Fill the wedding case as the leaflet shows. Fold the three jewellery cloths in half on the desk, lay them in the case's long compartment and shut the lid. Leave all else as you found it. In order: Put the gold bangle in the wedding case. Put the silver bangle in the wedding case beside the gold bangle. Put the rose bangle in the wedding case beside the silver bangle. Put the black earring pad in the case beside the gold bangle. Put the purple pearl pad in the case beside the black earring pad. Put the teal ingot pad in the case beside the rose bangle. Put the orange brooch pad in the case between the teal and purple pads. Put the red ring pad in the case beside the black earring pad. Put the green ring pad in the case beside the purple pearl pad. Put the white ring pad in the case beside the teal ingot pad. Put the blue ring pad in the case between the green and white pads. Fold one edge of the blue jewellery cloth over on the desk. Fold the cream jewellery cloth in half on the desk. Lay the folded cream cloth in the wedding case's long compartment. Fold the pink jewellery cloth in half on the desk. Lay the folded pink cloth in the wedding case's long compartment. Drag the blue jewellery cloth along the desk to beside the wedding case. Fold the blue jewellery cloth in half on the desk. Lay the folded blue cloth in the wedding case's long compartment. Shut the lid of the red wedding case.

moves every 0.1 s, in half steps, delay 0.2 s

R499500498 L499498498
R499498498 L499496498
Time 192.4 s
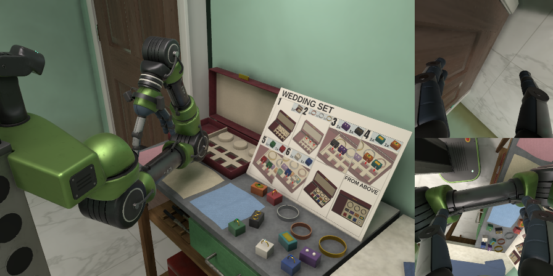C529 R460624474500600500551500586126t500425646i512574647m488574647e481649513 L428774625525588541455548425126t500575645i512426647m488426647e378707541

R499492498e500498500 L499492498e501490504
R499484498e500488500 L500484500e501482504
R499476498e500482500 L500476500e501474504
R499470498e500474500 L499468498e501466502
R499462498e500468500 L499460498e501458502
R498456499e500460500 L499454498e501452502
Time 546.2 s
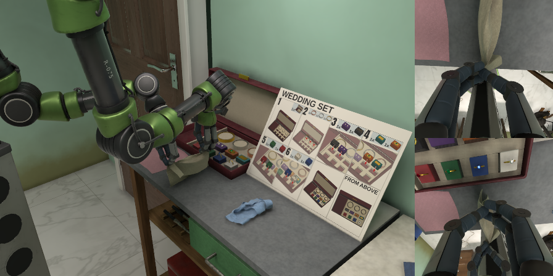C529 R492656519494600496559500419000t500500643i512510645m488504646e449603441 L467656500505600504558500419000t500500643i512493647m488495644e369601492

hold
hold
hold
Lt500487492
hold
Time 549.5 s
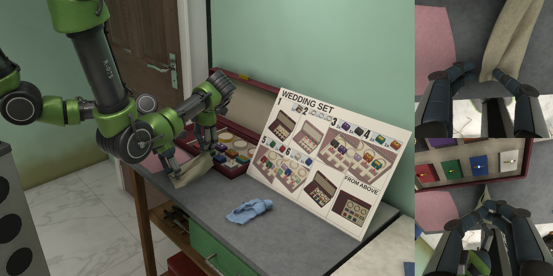C529 R492656519494600496559500419000t500500643i512510645m488504646e449603441 L467675513518597514547504412029t500523645i512478647m488477647e368601494

Lt500495500i500505500m500506500
Lt500494500i500505500m500506500
Lt500494500i500505500m500507499
Lt500495500i500505500m500507499
Lt500494500i500505500m500507499
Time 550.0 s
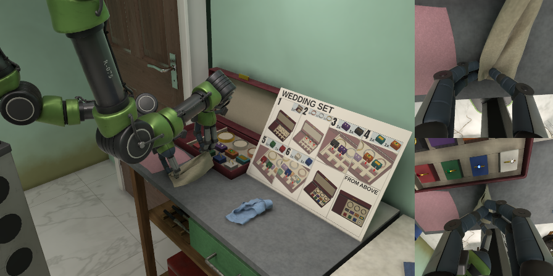C529 R492656519494600496559500419000t500500643i512510645m488504646e449603441 L467675513518597514547504412016t500516646i512485647m488482648e368601494

Lt500494500i500505500m500506500
Lt500494500i500505500m500506500
Lt500494500i500505500m500506500
Lt500494499i500506499m500507499
Lt500494500i500506500m500508499
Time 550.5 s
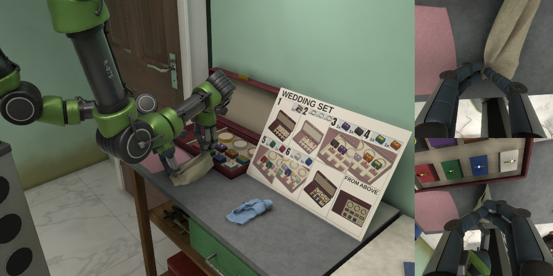C529 R492656519494600496559500419000t500500643i512509645m488504646e449603441 L467674513518597514547504412001t500508646i512491647m488489648e368601494

Li500506500m500508499
Lt500498499i500507499m500508499
Lt500495498i500505498m500505498
Lt500488495i500509496m500510496
Lt500483492i500513494m500514494
Lt500480489i500516492m500516492
hold
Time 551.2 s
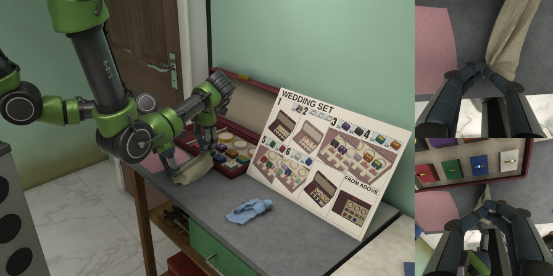C529 R492656519494600496559500419000t500500643i512509645m488504646e449603441 L467674514518597514547504412000t500506647i512494648m488492648e368601494

Lt500481490
hold
hold
hold
hold
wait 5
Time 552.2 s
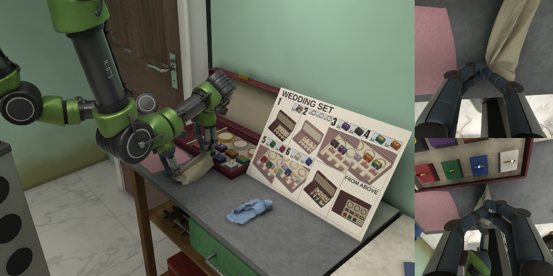C529 R492656519494600496559500419000t500500643i512509645m488504646e449603441 L467674513518597514547504412000t500505647i512494648m488493648e368601494

hold
hold
Rt500509495
Rt500506496i500498499m500492496
R497500503499502502500t500491500i500508501m500506499
R496502507495504505500t500474502i500519502m500522500
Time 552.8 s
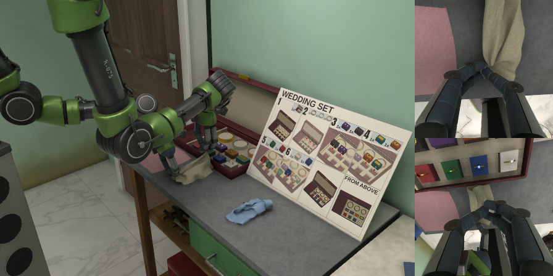C529 R492656519494600496559500419000t500500643i512508644m488504646e449603441 L467674513518597514547504412000t500505647i512494648m488493648e368601494

R495504512494506508500t500470503i500521503
R493504514494508510500i500515501m500521501
R493506514494506508500
R494510510496504507500i500503500
R495512505
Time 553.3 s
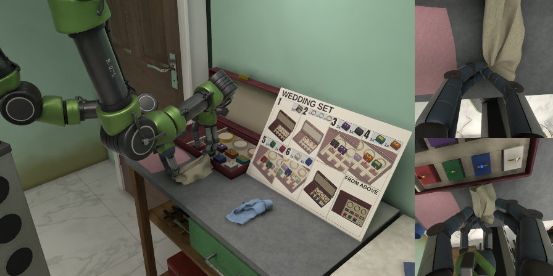C529 R491657521489599493555500417041t500470646i512529647m488527646e451603444 L467674513518597514547504412000t500505647i512494648m488493648e368601494

R497514503
R496516501
R498516501
R498516499
R498518499
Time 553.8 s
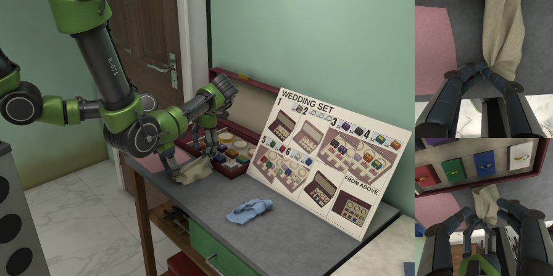C529 R491660522486599491554500416045t500468646i512531647m488531646e453602445 L467674513518597514547504412000t500505647i512494648m488493648e368601494

R498518499
R498518499
R498516499
R498516499
R498516501
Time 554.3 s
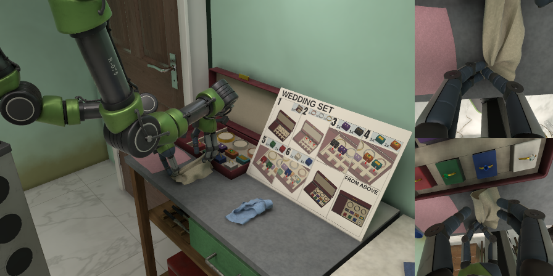C529 R491664522486599491555500416045t500468646i512531647m488531646e453602446 L467674513518597514547504412000t500505647i512494648m488493648e368601494

R498516501
R498512501
R498508499
hold
hold
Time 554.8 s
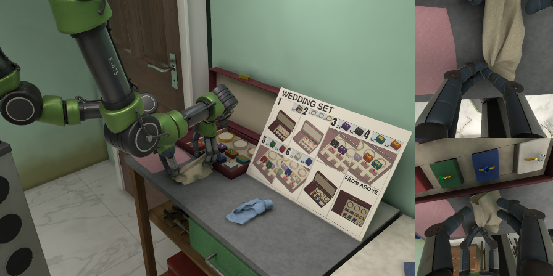C529 R491668522486599491555500416045t500468646i512531647m488531646e453602446 L467674513518597514547504412000t500505647i512494648m488493648e368601494

hold
R499500498t500505500i500496500m500496500
R500502500i500495500m500495500
R498504501t500506500i500495500m500495500
R498504501t500506500i500495500m500495500
Rt500506500i500495500m500495500
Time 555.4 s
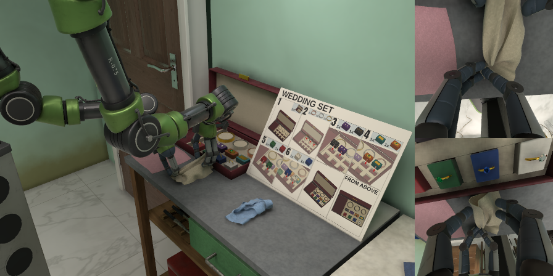C529 R491669522486599491555500416038t500472646i512527647m488527646e453602446 L467674513518597514547504412000t500505647i512494648m488493648e368601494

Rt500506500i500495500m500495500
Rt500506500i500495500m500495500
Rt500506500i500495500m500495500
Rt500506500i500495500m500495500
Rt500506500i500495500m500495500
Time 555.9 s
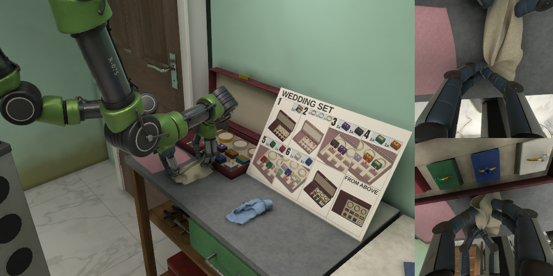C529 R491669522486599491555500416022t500481646i512520647m488520646e453602446 L467674513518597514547504412000t500505647i512494648m488493648e368601494

Rt500506500i500495500m500495500
Rt500506500i500495500m500495500
Rt500506500i500495500m500495500
R497498497t500506500i500495500m500495500
Rt500506500i500495500m500495500
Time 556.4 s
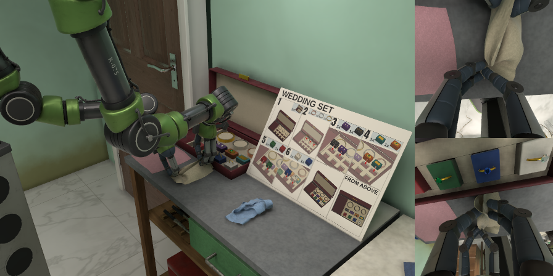C529 R491669522486599491555500416005t500491646i512513647m488513647e453602446 L467674513518597514547504412000t500505647i512494648m488493648e368601494

R495500497t500506500i500495500m500495500
R495500497i500494500m500495500
Rt500503499i500493499m500494499
Ri500492499m500493499
R498498499m500492499
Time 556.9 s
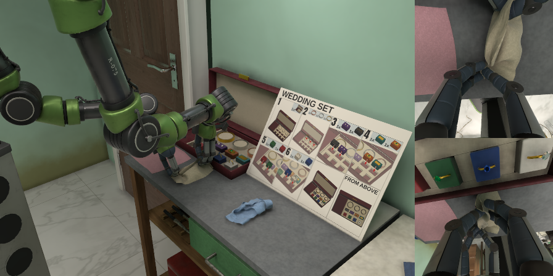C529 R490669522486599491555500416000t500496647i512508648m488508648e453602446 L467674513518597514547504412000t500505647i512494648m488493648e368601494

Rt500508497i500494497m500495498
Rt500514493i500490495m500491495
Rt500519490i500486493m500487493
Rt500519489i500484492m500486493
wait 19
R498498499500502500500 L498500499
R498496499500504500500 L499496496
R498494499500506500500 L498490494498502499500
R499492498499508498500 L500484492498504499500m500515493
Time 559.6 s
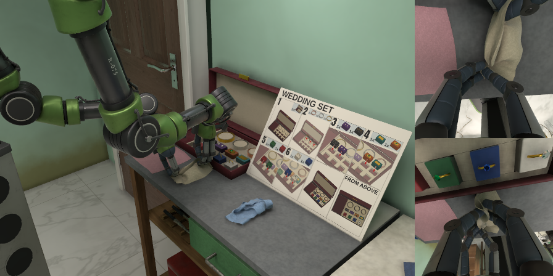C529 R490669522486599491554500416000t500495647i512506648m488506647e453602445 L467674513518597514547504412000t500505647i512494648m488493648e368601494

R499492496499512498500 L502478491498504499500t500486493i500512494m500512495
R497490497500514500500 L503476489498504499500t500489495i500509496m500509497
R498488494500512500500 L503474487498504499500
R500488494500508500500 L504474484498502499500
R502488491500502500500 L506474482498498499500
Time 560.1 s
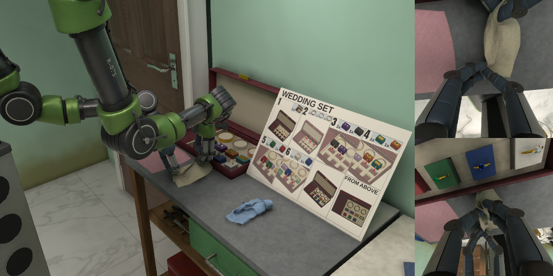C529 R490668521486599492548500412000t500495647i512506648m488506647e451603444 L468671512519597512545502411000t500505647i512494648m488493648e368601494

R504488491500496500500 L507476480498492499500
R503486489500490500500 L509478479500490500500
R505484488500488500500 L509480479500488500500
R505484488500488500500 L511480479500490500500
R507486488500490500500 L510480477499490498500
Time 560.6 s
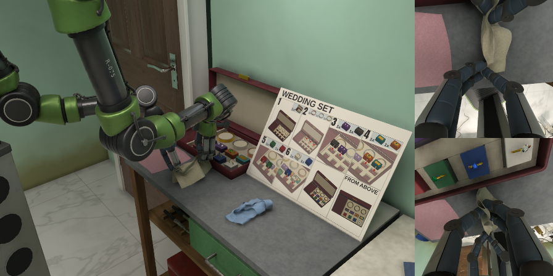C529 R491665520486599492547500412000t500495647i512506648m488506647e451603443 L469666508519598511548500412000t500505647i512494648m488493648e368602493

R507486488500490500500 L509478479499490498500
R507486486500490500500 L509480477500488500500
R505486488500488500500 L509478479500488500500
R505486488500488500500 L509480479500490500500
R505486488499490498500 L508482481500492500500
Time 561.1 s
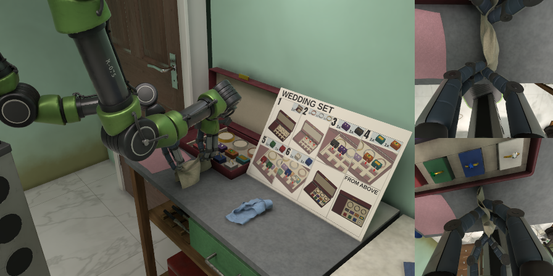C529 R493662517486599491555500416000t500495647i512506648m488506647e452603443 L472662503519597512555500416000t500505647i512494648m488493648e368602491

R504488491499492498500 L508484483500492500500
R502492493 L505488486
R501494496500496500500 L502492491500496500500
hold
hold
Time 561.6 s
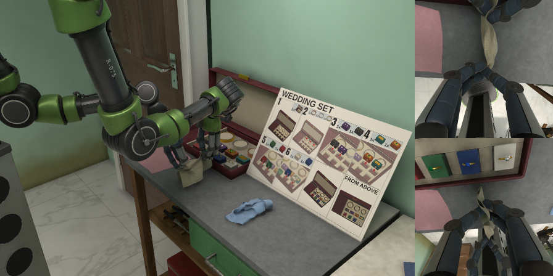C529 R494660515488599490561500420000t500495647i512506648m488506647e452603443 L474658499517598513560500420000t500505647i512494648m488493648e369601490

L498498499
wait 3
R496498501 L496498501
R493498504 L493498504
R490498511 L488500509
R486498516 L483500515499500502500
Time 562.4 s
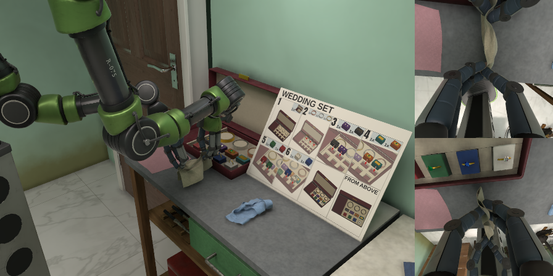C529 R494660515488599490561500421000t500495647i512506648m488506647e453603443 L474658499517598514561500421000t500505647i512494648m488493648e369601490

R481500522 L478500520497498503500
R477500524501500498500 L477498524495498505500
R476500527 L475500525495500505500
R477498529 L474500527497500505500
R477498529502500499500 L474500525497500505500
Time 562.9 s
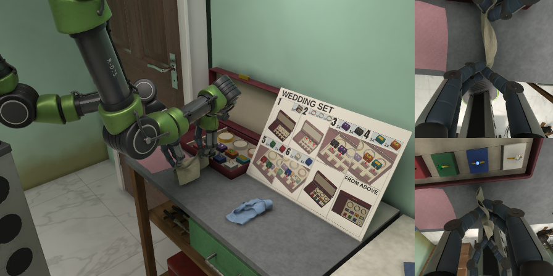C529 R492660518488599490561500421000t500495647i512506648m488506647e452603444 L471658502515598512561500421000t500505647i512494648m488493648e367602491

R478498528 L474500525497500505500
R477502524501500498500 L475502523495500505500
R483504521 L478504520497500505500
R490510511501500498500 L488512509
R499514498502500499500 L497518497499500502500
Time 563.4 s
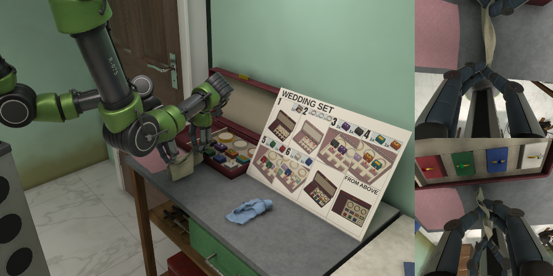C529 R487660525489599491561500421000t500495647i512506648m488506647e452602446 L466658508512599509561500421000t500505647i512494648m488493648e366602492

R507518488504500501500 L507522486501500502500
R512520482 L511520480503498503500i500510496m500509496
R515518479507498502500 L514520476505498505500t500487494i500511495m500511495
R517516477507498504500 L516518473505498505500t500485493i500513495m500512495
R517514477507496504500 L518518473505498505500t500484492i500514494m500513494
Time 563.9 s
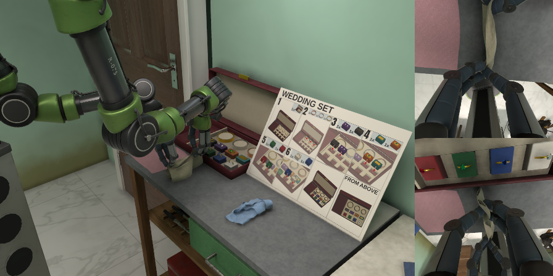C529 R487664525489599493561501421000t500495647i512506648m488506647e452602446 L465662508509599509562501421000t500505647i512494648m488493648e367602493

R517514477507496504500 L518516473505498505500t500483491i500515493m500514494
R517512477507498504500 L518516473505498505500t500481490i500516492m500515493
R517514477507498504500 L516516473507498504500
R517512477507498504500 L516516473507496504500
R516512475507498504500 L518514473507498504500
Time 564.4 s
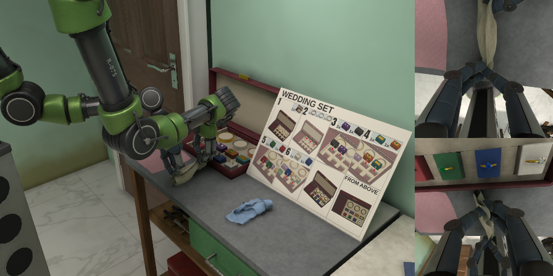C529 R491667520486599498563507423000t500495647i512506648m488506647e452603444 L470666503505599513563507422000t500505647i512494648m488493648e372600492

R518512475505498505500 L517514471506498507500
R518512475506498507500 L517516471508498506500
R518512475508498506500 L518514473508498506500
R516512475508498506500 L516514473508498506500
R515510478507498504500 L516512475
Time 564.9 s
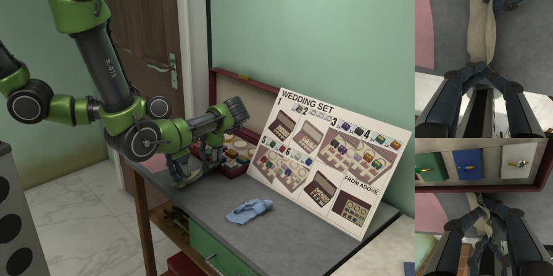C529 R495670515481598503564514424000t500495647i512506648m488506647e454603442 L474670497500598519564514424000t500505647i512494648m488493648e378598490

R514508482505498503500 L513510478505500503500
R509504487 L508508483503500503500
R506502492502500501500 L503504489
R503500495 L500502494
hold
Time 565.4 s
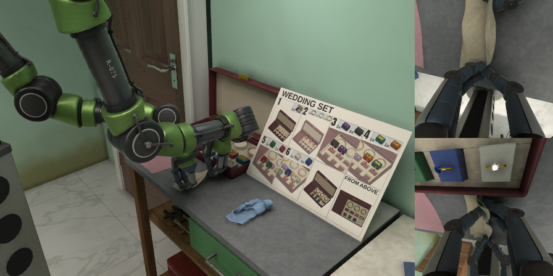C529 R498673510478597507564520426000t500495646i512506648m488506647e455602442 L478673492496597523564520426000t500505647i512494648m488493648e384596488

hold
R498498501
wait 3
Rt500518491i500485493 Lt500482490
R499498498t500510494i500492495m500492496 L498498499t500489493i500509495m500508495
R501498496t500496498i500504498m500504498 L499498496t500504498i500496498m500497498
R503496495t500486499i500512499m500512499 L500496494t500514499i500488499m500489499
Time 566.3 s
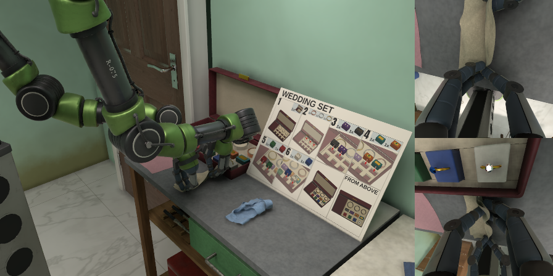C529 R499673509477597508564521426000t500495647i512506648m488506647e456602441 L478674491495597523564521426000t500505647i512494648m488493648e386595488

R503494495t500484500i500513500m500513500 L500496492t500516500i500486500m500487500
R505492495 L502492491i500489500
R505490495t500495500i500504500m500504500 L500490492t500505500i500495500m500496500
R503486495t500499500m500501500 L500486492i500499500m500499500
R501480498 L497480495t500499500
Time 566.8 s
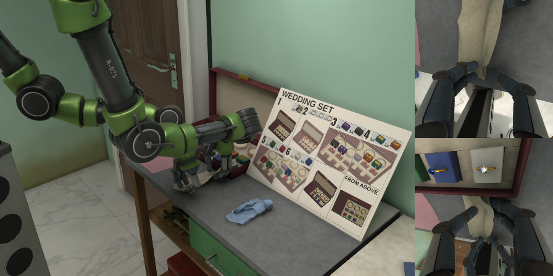C529 R500672508477597508564521426022t500480646i512519647m488519647e456602441 L479673490495597523564521426022t500521646i512481647m488481647e386595487

R500476500 L497474497
R500472500 L496472499
R498472501 L496472499
R498480501 L496480499
L498490499502500499500
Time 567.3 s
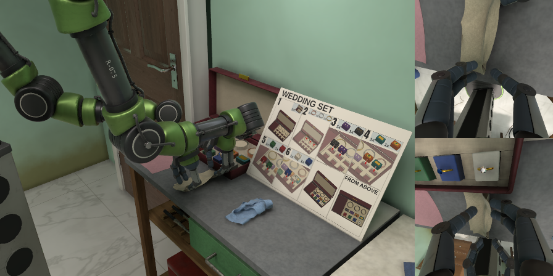C529 R501668508477597508564521426022t500479646i512519647m488519646e456602441 L479668489495597523564521426022t500520646i512481647m488481646e385596487

hold
hold
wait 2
R499498498498500499500i500501500 L498498501499500498500t500502500i500498500m500498500
R499500498497502495500 L496500501497504495500
R501502496496506491500 L497502503496508491500
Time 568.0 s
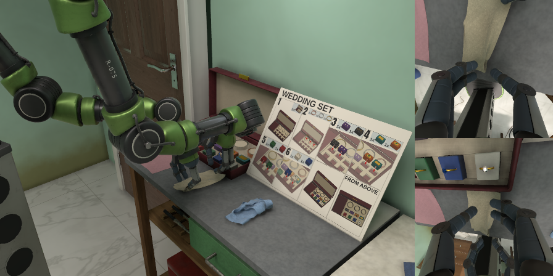C529 R501666508477597508564521426022t500479646i512519647m488519646e456603441 L479667489496597524564521426022t500520646i512481647m488481646e384596487

R502506491495508487500 L495504503493510487500
R504506491492508484500 L493506506492512484500
R505508488491510482500 L493508506491514482500
R506508490491510482500 L496508507491516480500
R506508490491510482500 L495508505491514482500
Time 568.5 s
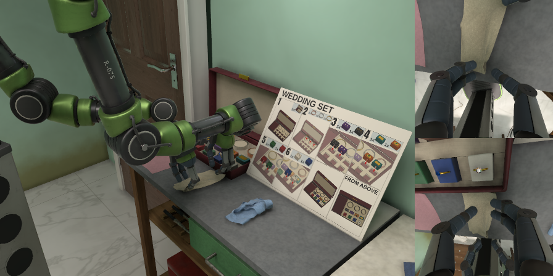C529 R502667507484599505562514423023t500479646i512520647m488519646e453603440 L479667490503598520561514422026t500522646i512479647m488479647e380598488

R502512491492508486500 L497512505492512484500
R502516493495506489500 L497516505495508489500
R501522496 L499520502
R499524498 L499522502499502496500
R498520499 L500518500
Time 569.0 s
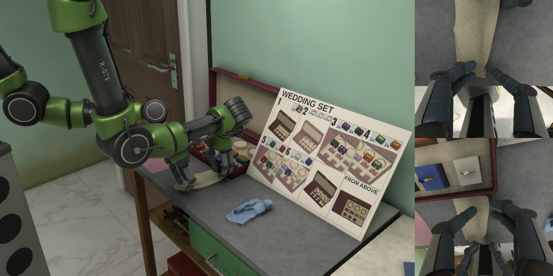C529 R504670505496600499558501418023t500479646i512520647m488519646e449604437 L479670491518598513554501416026t500522646i512479647m488479647e375600489

R498512499 L498514501
L498506501500500500500
hold
hold
hold
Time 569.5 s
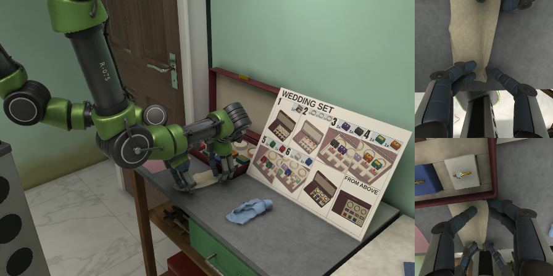C529 R504674505497600499557501418023t500479646i512520647m488519646e449604437 L479674491519597512553500415026t500522646i512479647m488479647e375599490

R498500501
R498502501
R498504501
R496504499
hold
R496502499
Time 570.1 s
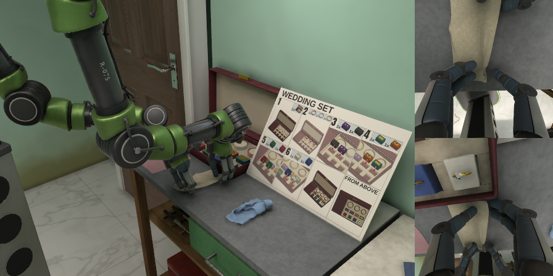C529 R504675505497600499557501418023t500479646i512520647m488519646e450604438 L479674491519597512553500415026t500522646i512479647m488479647e375599490

R498504499
hold
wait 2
Rt500505500i500495500m500495500 Lt500495500i500505500m500505500
L500500500
Rt500505500i500495500m500495500 L499502498t500495500i500506500m500505500
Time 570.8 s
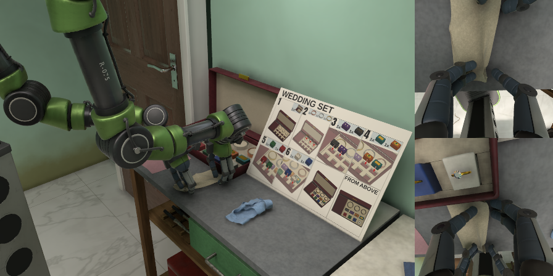C529 R504675505497600499557501418023t500480645i512520646m488519646e450604438 L479674491519597512553500415026t500522646i512479647m488479647e375599490

Rt500505500i500495500m500495500 Lt500495500i500506500m500505500
Rt500505500i500495500m500495500 L498500499t500495500i500506500m500505500
Rt500505500i500494500m500495500 L498498501t500495500i500506500m500505500
R496500499t500505500i500494500m500495500 Lt500495500i500506500m500505500
Rt500505500i500493499m500495500 L499500502t500495500i500506500m500505500
